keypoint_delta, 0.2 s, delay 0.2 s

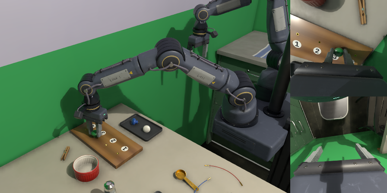R 257 524 1232, 0 100 0, -73 0 -68, 110. L -210 687 849, 0 100 0, -89 0 45, 31. Camera 727, 0 52 85, 100 1 0

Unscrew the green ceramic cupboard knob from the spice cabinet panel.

R500500500500500500500500500 L500501500507501454495501546
